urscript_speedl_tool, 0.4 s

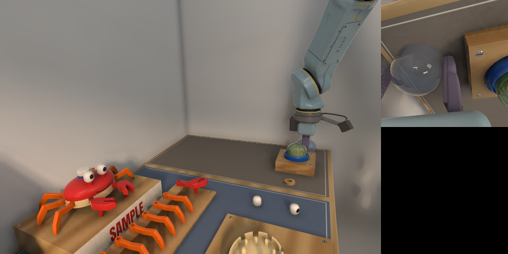R 308 284 643, 0 100 0, -46 0 -89, 72. Camera 303, -2 29 96, 100 6 0

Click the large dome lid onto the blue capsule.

speedl(in_tool([0.000, 0.000, 0.000, 0.00, 0.00, 0.00]), a=5)
rq_move(76)
